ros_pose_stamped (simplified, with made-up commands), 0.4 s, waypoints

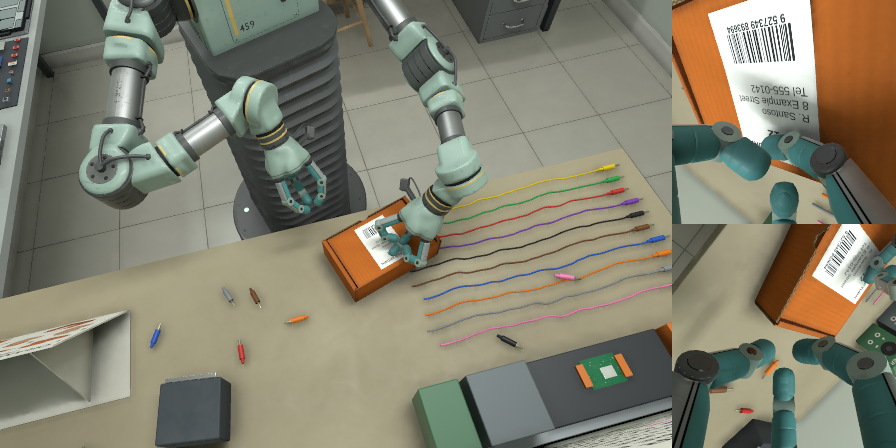R 464 -111 163, 52 9 -85, 86 -3 52, 17, tips 0 -16 147, 14 8 146, -14 8 147. L 621 3 76, -5 -54 -84, -35 80 -50, 16, tips 0 -11 140, 16 -10 108, -16 -9 108. Base. Camera 944 -271 944, -45 20 -87, 51 86 -7
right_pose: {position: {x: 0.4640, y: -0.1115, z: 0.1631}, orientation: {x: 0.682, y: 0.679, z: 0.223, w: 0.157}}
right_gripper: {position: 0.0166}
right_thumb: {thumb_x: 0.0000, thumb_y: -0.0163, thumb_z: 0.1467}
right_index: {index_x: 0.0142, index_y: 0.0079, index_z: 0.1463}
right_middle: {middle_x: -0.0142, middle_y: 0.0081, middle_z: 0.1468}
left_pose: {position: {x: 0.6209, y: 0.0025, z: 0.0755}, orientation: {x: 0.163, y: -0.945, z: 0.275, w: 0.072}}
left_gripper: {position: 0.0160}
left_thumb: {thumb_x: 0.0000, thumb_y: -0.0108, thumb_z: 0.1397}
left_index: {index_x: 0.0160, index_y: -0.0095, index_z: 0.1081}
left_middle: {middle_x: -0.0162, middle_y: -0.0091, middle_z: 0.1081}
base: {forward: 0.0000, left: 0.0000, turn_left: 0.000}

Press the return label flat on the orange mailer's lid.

right_pose: {position: {x: 0.4818, y: -0.1872, z: 0.2051}, orientation: {x: 0.688, y: 0.684, z: 0.219, w: 0.106}}
right_gripper: {position: 0.0168}
right_thumb: {thumb_x: 0.0000, thumb_y: -0.0164, thumb_z: 0.1467}
right_index: {index_x: 0.0143, index_y: 0.0079, index_z: 0.1462}
right_middle: {middle_x: -0.0151, middle_y: 0.0085, middle_z: 0.1472}
left_pose: {position: {x: 0.6072, y: -0.0009, z: 0.1055}, orientation: {x: 0.165, y: -0.945, z: 0.271, w: 0.075}}
left_gripper: {position: 0.0170}
left_thumb: {thumb_x: 0.0000, thumb_y: 0.0136, thumb_z: 0.1524}
left_index: {index_x: 0.0161, index_y: -0.0096, index_z: 0.1080}
left_middle: {middle_x: -0.0163, middle_y: -0.0092, middle_z: 0.1081}
base: {forward: -0.0003, left: 0.0000, turn_left: 0.000}
